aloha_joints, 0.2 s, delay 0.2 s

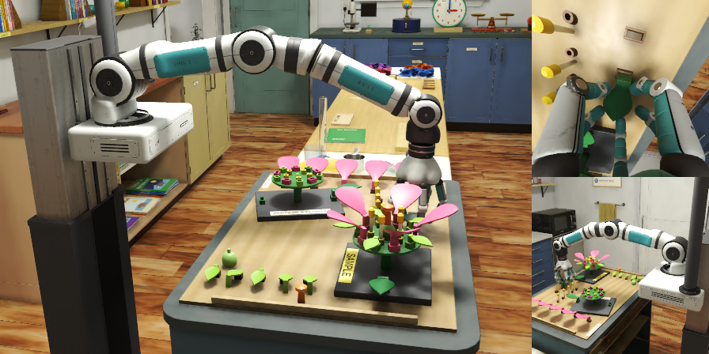R joints -1 72 43 -2 67 43, 783 10 55, -4 -3 -100, 76 -66 -1, 53, tips 0 -35 146, 34 -10 146, 19 26 146, -21 29 146, -33 -11 146. Torso joints 787. Base. Camera 778 -1384 634, -23 91 -33, 97 24 -3
[-0.022, 1.262, 0.745, -0.029, 1.174, 0.749, 0.34, 0.000, -0.035, 0.146, 0.034, -0.010, 0.146, 0.019, 0.026, 0.146, -0.021, 0.029, 0.146, -0.033, -0.011, 0.146, 0.787, 0.000, 0.000, 0.000]

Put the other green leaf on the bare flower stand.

[-0.020, 1.143, 0.856, -0.029, 1.183, 0.764, 0.31, 0.000, -0.033, 0.146, 0.029, -0.010, 0.145, 0.019, 0.026, 0.146, -0.019, 0.026, 0.146, -0.031, -0.011, 0.146, 0.787, 0.000, 0.000, 0.000]
